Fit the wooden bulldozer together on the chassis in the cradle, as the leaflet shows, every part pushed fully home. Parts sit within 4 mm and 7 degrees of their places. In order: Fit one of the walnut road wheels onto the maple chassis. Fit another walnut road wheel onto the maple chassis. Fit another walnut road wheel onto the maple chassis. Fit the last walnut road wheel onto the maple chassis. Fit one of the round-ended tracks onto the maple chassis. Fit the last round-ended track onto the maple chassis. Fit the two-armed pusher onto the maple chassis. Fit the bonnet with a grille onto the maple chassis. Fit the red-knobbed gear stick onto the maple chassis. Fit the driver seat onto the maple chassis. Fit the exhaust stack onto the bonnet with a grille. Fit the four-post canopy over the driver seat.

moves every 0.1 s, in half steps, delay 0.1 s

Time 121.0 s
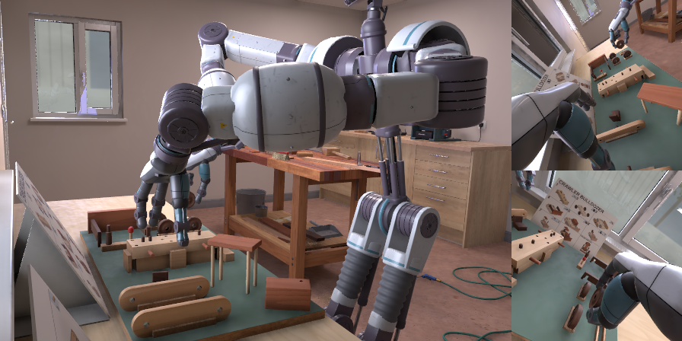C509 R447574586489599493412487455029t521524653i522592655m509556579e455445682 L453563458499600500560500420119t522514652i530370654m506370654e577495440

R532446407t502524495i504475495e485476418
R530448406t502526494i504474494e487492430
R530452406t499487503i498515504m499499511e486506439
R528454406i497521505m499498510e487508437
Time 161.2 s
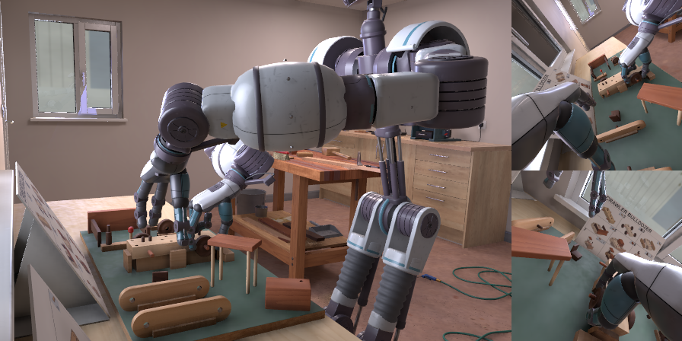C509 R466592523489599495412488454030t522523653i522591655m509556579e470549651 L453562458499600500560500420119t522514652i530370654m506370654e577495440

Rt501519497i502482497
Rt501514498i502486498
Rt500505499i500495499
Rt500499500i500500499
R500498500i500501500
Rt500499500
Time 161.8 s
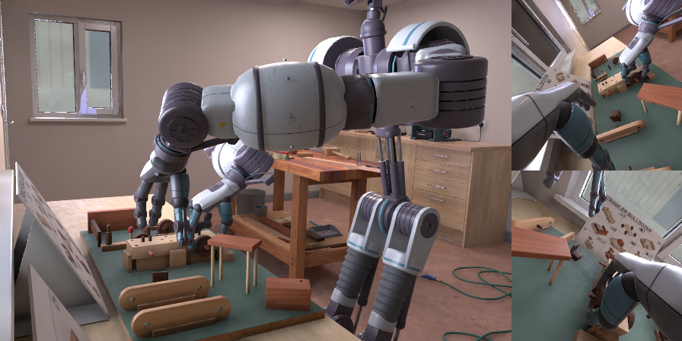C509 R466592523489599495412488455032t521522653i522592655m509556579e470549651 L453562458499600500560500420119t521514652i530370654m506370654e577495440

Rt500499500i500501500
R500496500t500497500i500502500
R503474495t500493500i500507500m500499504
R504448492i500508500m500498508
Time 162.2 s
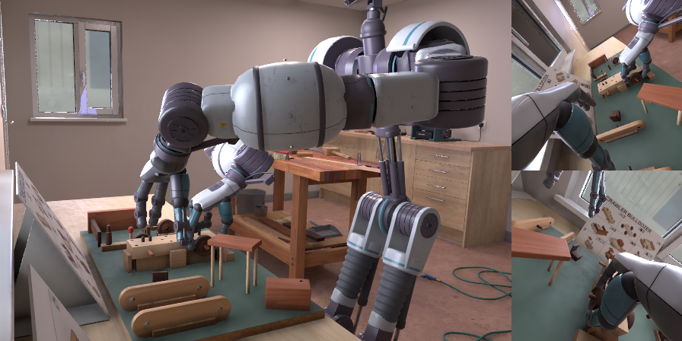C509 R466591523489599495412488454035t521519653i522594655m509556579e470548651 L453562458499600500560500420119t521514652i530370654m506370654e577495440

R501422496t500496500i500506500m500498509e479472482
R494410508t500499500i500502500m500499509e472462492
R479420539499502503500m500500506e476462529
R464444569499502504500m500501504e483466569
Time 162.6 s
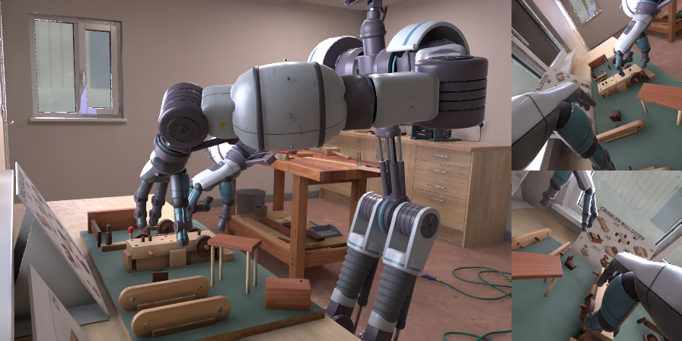C509 R466574524488599495412487455043t521514653i522601655m509554589e465541651 L453562458499600500560501420119t522514652i530370654m506370654e577495440

R452470590497502505500m500501502e491470598
R447488595497500503500e499472612
R447500595497500503500e507474616
R449504593496500506500e515470615
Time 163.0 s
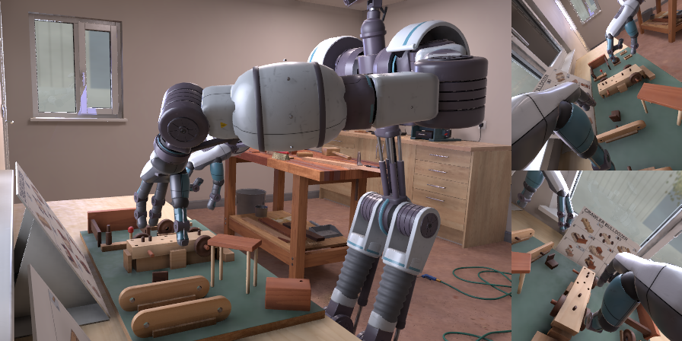C509 R455568543485599493412483456043t521514653i522601655m509555592e464535674 L453563459499600500560500420119t522514652i530370654m506370654e577495440

R451512592496502506500e521468615
R449516593496502506500e527464611
R449522593497500505500e532464608
R450528590497500505500e535464600
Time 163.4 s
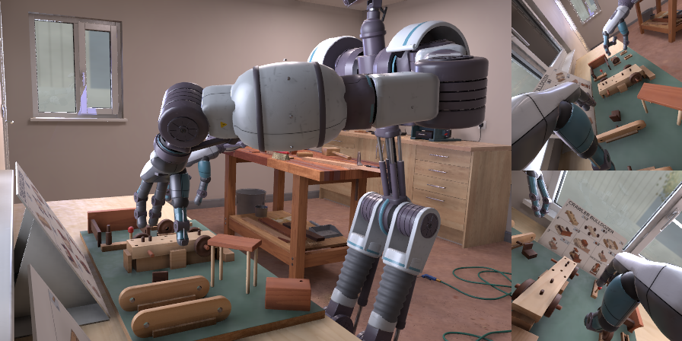C509 R444571563481598490412478457043t521514653i522601655m509555592e470528698 L453562458499600500560501420119t522514652i530370654m506370654e577495440

R452538583497502505500e537468587
R456548571497502505500e534474571
R471548546
R484540522
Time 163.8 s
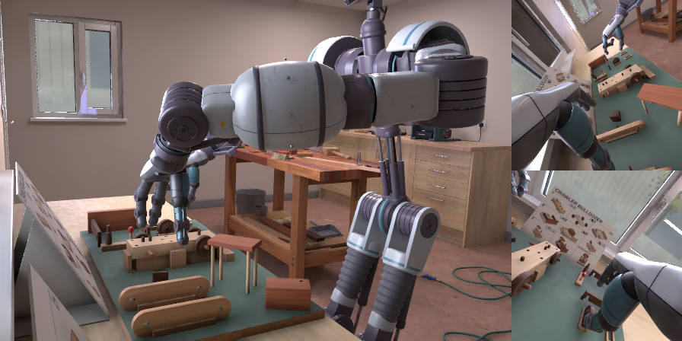C509 R435579580477597489413475458043t521514653i522601655m509555592e477523713 L453562459499600500560501420119t521514652i530370654m506370654e577495440

R492522507
hold
hold
hold
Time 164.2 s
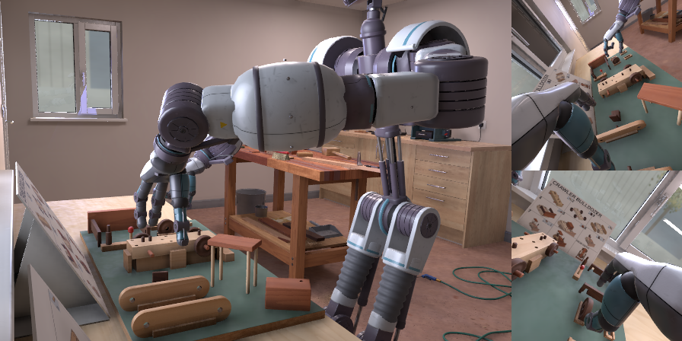C509 R433583581477597489413475458043t521514653i522601655m509555592e478523714 L453562458499600500560500420119t521514652i530370654m506370654e577495440

R497522499498496501500
R492546496496494499500
R491558497
R492552496
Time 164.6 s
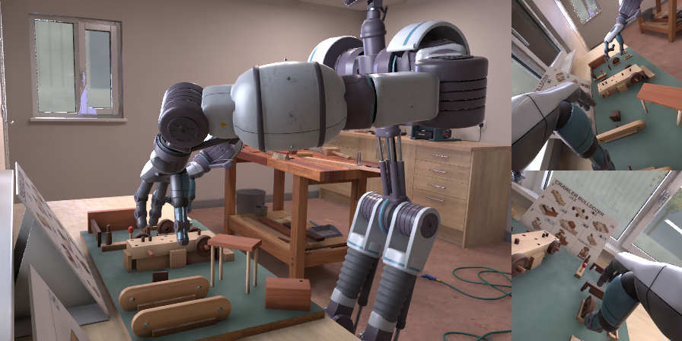C509 R432590581478597487414474456043t521514653i522601655m509555592e479526714 L453563458499600500560500420119t522514652i530370654m506370654e577495440

R496542495
R497530497
R498514501
hold
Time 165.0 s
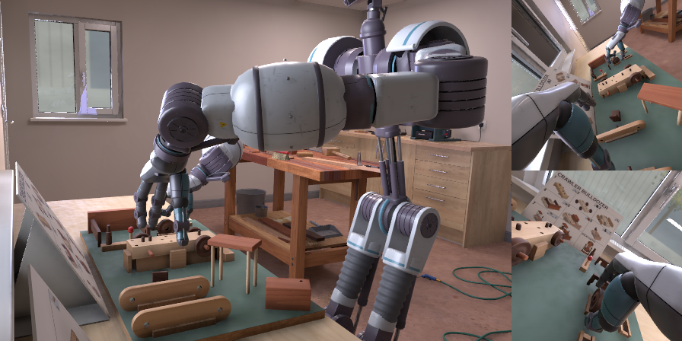C509 R431598580478597487414474456043t521514653i522601655m509555592e480529712 L453562458499600500560500420119t521514652i530370654m506370654e577495440

R500500500
Re496494499
hold
hold
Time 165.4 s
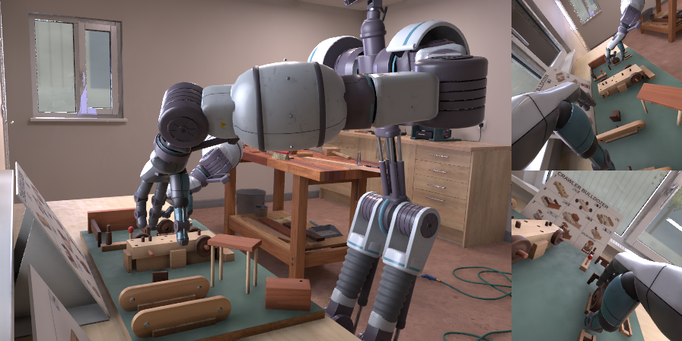C509 R431598580478596486414474456043t521515653i522601655m509555592e480529712 L453562458499600500560500420119t522514652i530370654m506370654e577495440

Rt500502500i500498500
R502502499t500505500i500495500
Rt500509500i500492500
Rt500505500i500495500
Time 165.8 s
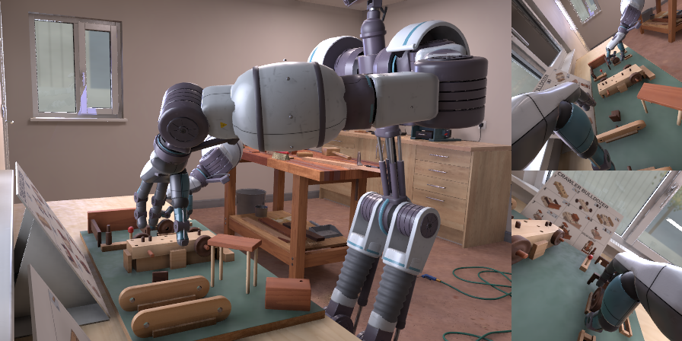C509 R431598580478597486414474456039t521517653i522598655m509555592e480529712 L453562458499600500560500420119t522514652i530370654m506370654e577495440

Rt500504500i500495500
hold
Rt501515498i502484498m500500498
Rt502529494i504471493m500499496
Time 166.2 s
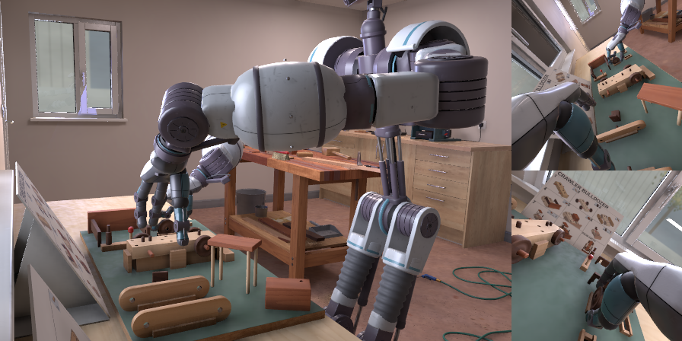C509 R431598580478597486414474456032t521521653i522593655m509555592e480529712 L453562458499600500560500420119t521514652i530370654m506370654e577495440

Rt504539489i506463488
R498496501t504535491i506468490m500500496
R500480500i505469491m500500496
R501460496t503530493i504473493m500500496
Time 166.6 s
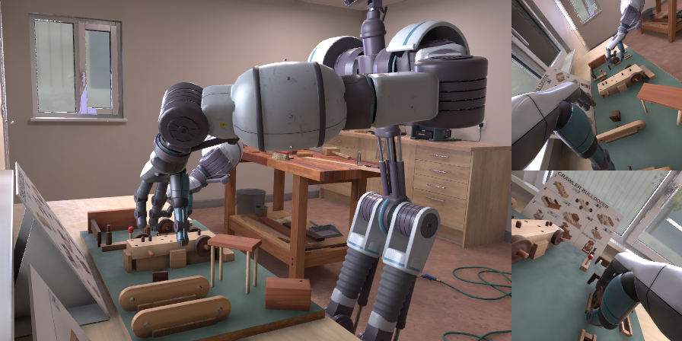C509 R431598580478597486414474456028t521523653i522590654m509554588e480529712 L453562458499600500560500420119t522514652i530370654m506370654e577495440

R502442474502500499500t503524495i502477495m500500496
R504430448503500497500t502519497i502483497m500500496
R506428424503500495500t502514498i501487498m500500496e457500434
R507432413504500494500t501511499i501490499m500500496
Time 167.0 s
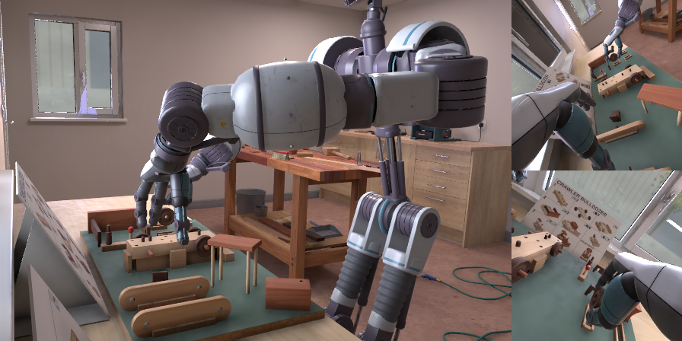C509 R432586575478597487414475456029t521523653i522590655m509554583e476527709 L453562459499600500560500420119t522514652i530370654m506370654e577495440

R508436409504500492500t501508499i501493499m500501497
R509438408506500492500t501508499i501493499
R509438408506498492500t501507499i501494499m500501500e455498397
R509438406504498492500t501508499i501493499e457492396
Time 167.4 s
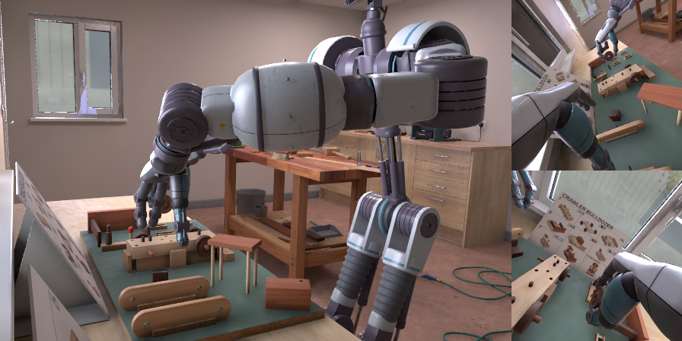C509 R434571553484598490413482455031t522522653i522591655m509555579e464528684 L453563458499600500560500420119t522514652i530370654m506370654e577495440

R507442407504500492500t500511498i501489498e462490392
R508446404506500492500t501517497i502484497e469490388
R509450400504500492500t501518497i502482497e476488384
R510462398504500492500t501520496i502481496e482488384
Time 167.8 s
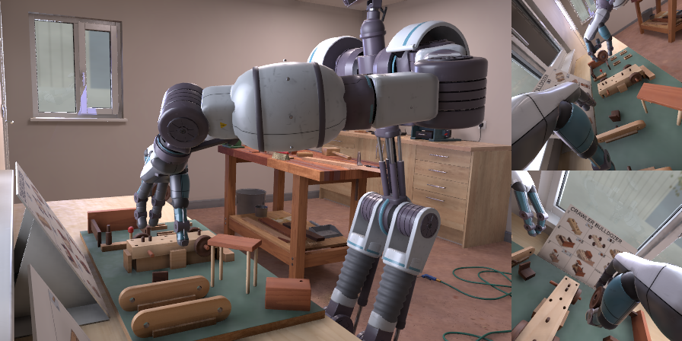C509 R435560536490599493412488454030t522523653i522591655m509555579e458527666 L453562458499600500560500420119t521514652i530370654m506370654e577495440

R509486396504500492500m500500499e491496385
R509508396504500492500t501518497i502482497e501502390
R508542409504500492500i502483497e511514408
R507568426503500495500t501517497e517524431
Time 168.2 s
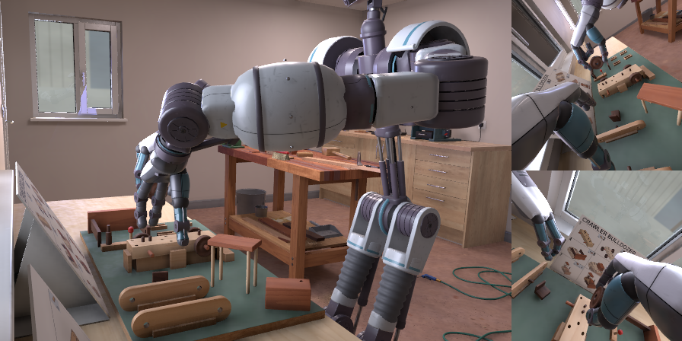C509 R438557513497600497411495454030t522523653i522591655m509555579e456526641 L453562458499600500560500420119t521514652i530370654m506370654e577495440

R504592450501500496500t501516498i502484497e523536454
R501602466499500498500t501514498i502486497e525542475
R500604481t501513498i502487498e526542489
R503604491t501513498i502488498e525542498
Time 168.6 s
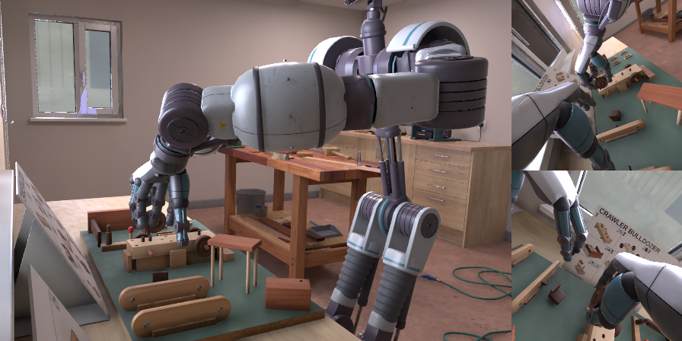C509 R439574501501600499411500454030t521523653i522591655m509555579e461532629 L453562458499600500560500420119t521514652i530370654m506370654e577495440

R501582497t501514498i502487498
R500556500
R499528503
hold
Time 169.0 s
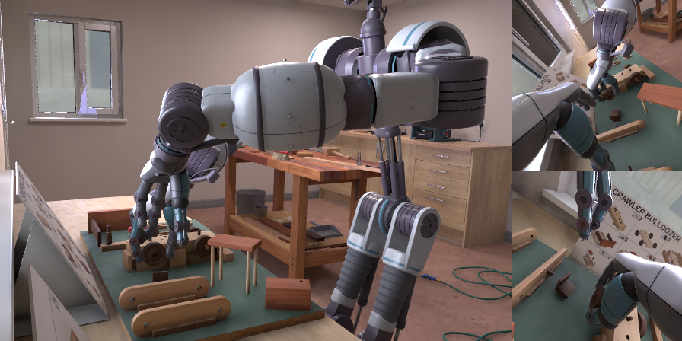C509 R439592499501600499411500454030t521523653i522591655m509555579e465539628 L453562458499600500560500420119t521514652i530370654m506370654e577495440

hold
hold
hold
hold
R500500500503502501500
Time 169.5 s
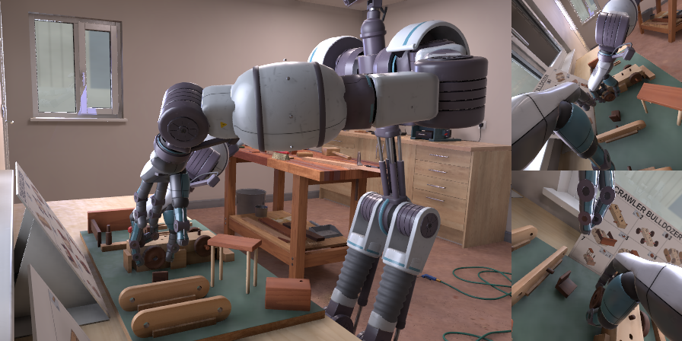C509 R439593499500600498411499454030t521523653i522591655m509555579e465539629 L453562458499600500560500420119t521514652i530370654m506370654e577495440

R501500502
R499498504503502501500
R498498507
R498498507
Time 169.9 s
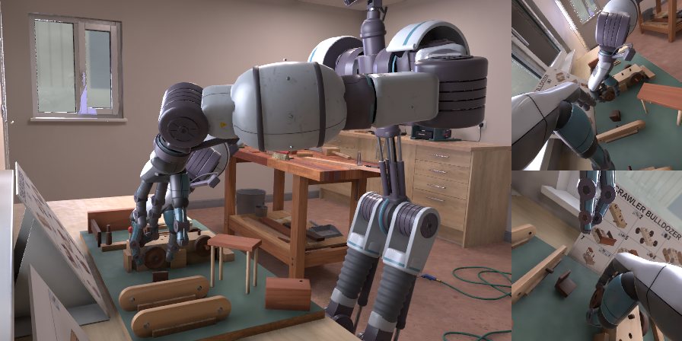C509 R439592500499600500411499455030t521523653i522591655m509555579e465539628 L453562458499600500560500420119t521514652i530370654m506370654e577495440

R496500508
R494500508
R494500508
R495500510
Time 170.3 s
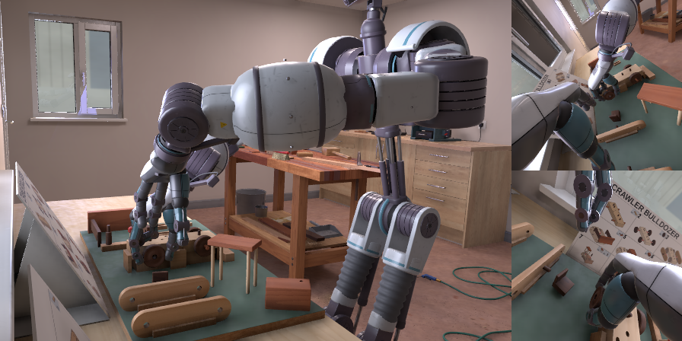C509 R438592501499600500411499455030t522523653i522591655m509555579e465539630 L453562458499600500560500420119t521514652i530370654m506370654e577495440

R494500513
R492500513
R492500515
R494500515t499512498i501488498
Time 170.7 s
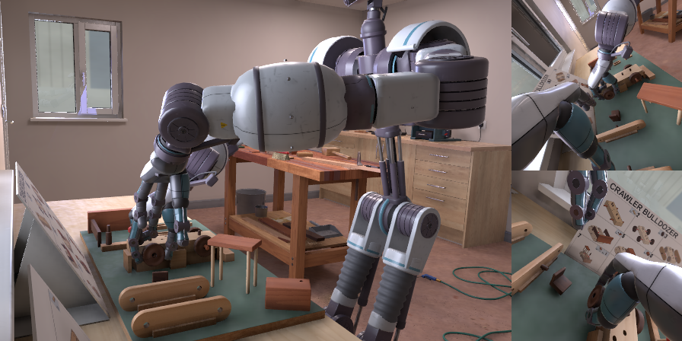C509 R437592503499600500411499455027t523525653i523589655m509555579e464539632 L453562458499600500560501420119t522514652i530370654m506370654e577495440

R495500510i500498499
R494502508t499491502i498511502m500499510
R495502510e494494508
hold
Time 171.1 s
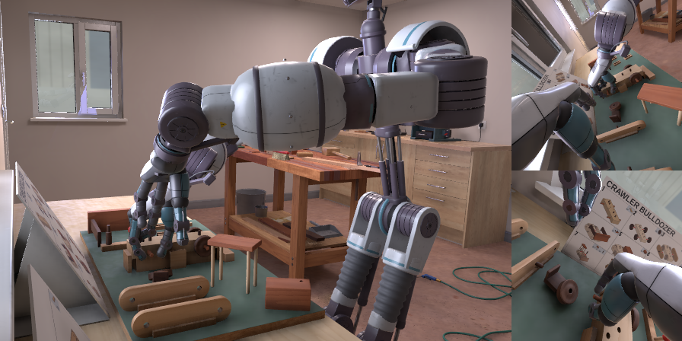C509 R436592506499600500410499455014t522534652i523582653m509555580e464539634 L453562459499600500560500420119t521514652i530370654m506370654e577495440

Rt500497500m500500503
Ri500501500m500500503
R500500500
Rm500500503
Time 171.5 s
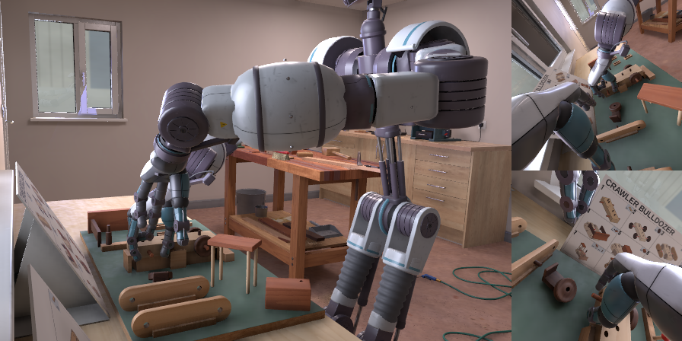C509 R436592507499600500410499455026t521526653i522590655m509554590e464539635 L453562458499600500560500420119t521514652i530370654m506370654e577495440

Rm500500503
hold
hold
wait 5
R509494484511500507500t500497500i500502500 L515492482500496500500
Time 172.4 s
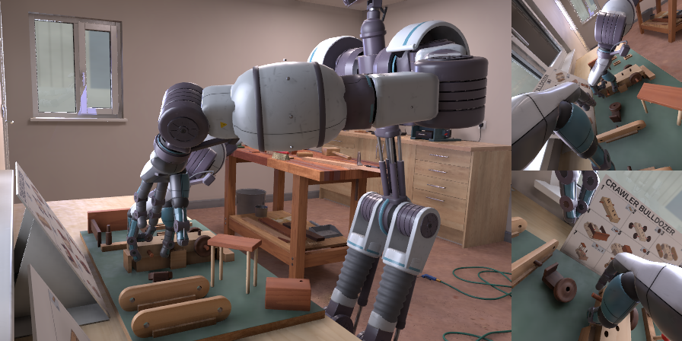C509 R436593507499600500411499455026t521526653i522591655m509554593e464539635 L453562458499600500560500420119t522514652i530370654m506370654e577495440

R520488466522500516500t500494500i499505500 L532482464500492500500
R530484450535502522500t500491500i499509500 L551476443500488500500
R535490446543502528500t500491500i500509500 L564478432500484500500e570482481
R532492445546502531500i500506500 L569478429502482499500e578478480
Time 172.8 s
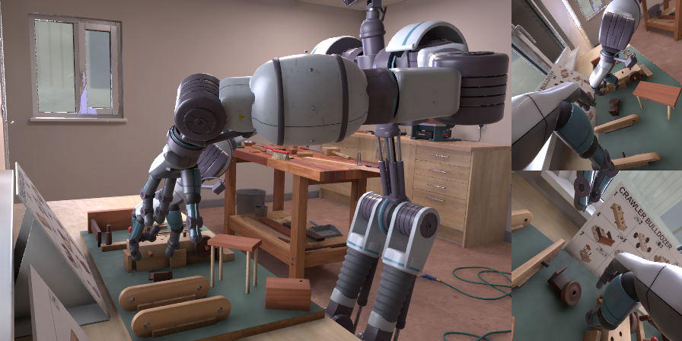C509 R439590500488598518410497456036t521520653i521597655m509554593e464536621 L461559450499600499566500425119t521514652i530370654m506370654e584494438

R529494448549504532500 L567476429502478499500e577480483
R530498452546504531500 L566480432499478498500e576484487
R530496452543504528500 L565476428500478500500e575482490
R524496458533502523500 L565476428500478500500
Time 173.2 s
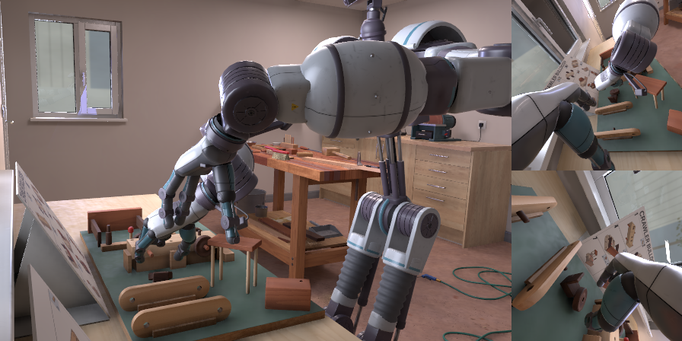C509 R445588490467579552410492456042t521515653i521601655m509554593e476527586 L477553432499600500578500438119t521514652i530370654m506370654e605488434

R521502468522502516500 L567480429500478500500
R509500484 L564478432500480500500
L559480438499484498500
L544488454499490498500
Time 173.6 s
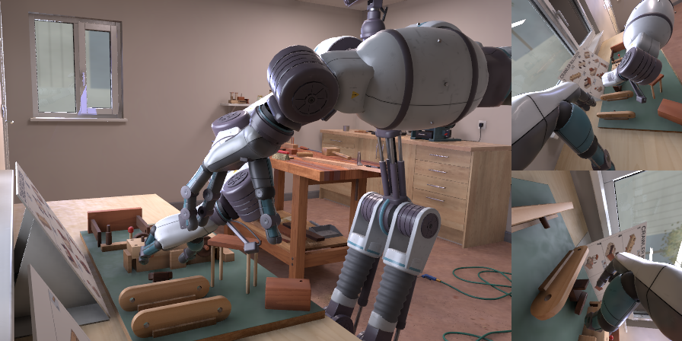C509 R448588486463571560410490457042t521515653i521601655m509554593e482526576 L490549419499600500586501449119t521514652i530370654m506370654e616487433

L528496470499494498500e522490501
R499502498 L513502483
hold
hold
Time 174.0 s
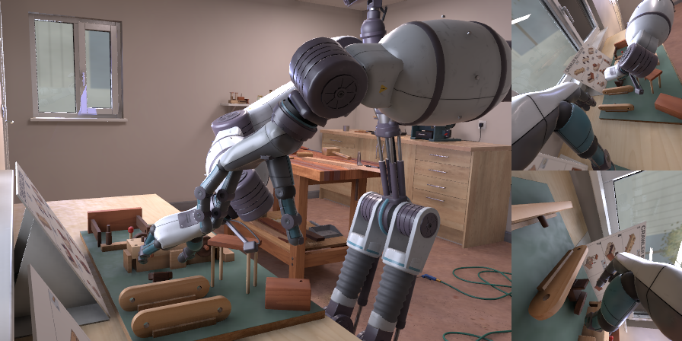C509 R448589486463571560411490456042t521515653i521601655m509554593e482526576 L495548413500600500588500452119t522514652i530370654m506370654e621485433

hold
hold
hold
R495520510499498498500
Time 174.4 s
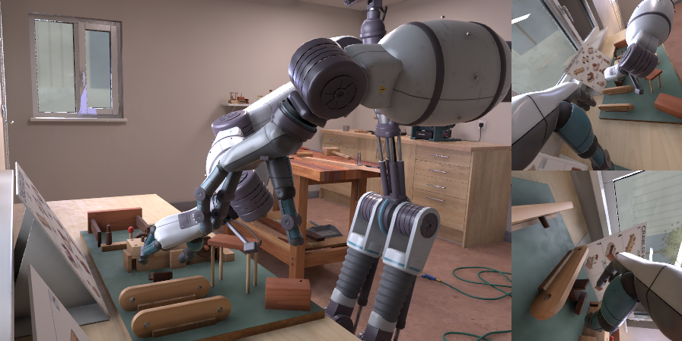C509 R448588486463571560411490456042t521515653i521601655m509554593e482526576 L495548413500600499588500452119t521514652i530370654m506370654e621485433

R489538516497498497500
R485548520e491518522
R487544517e494514515
R492534513e499514511
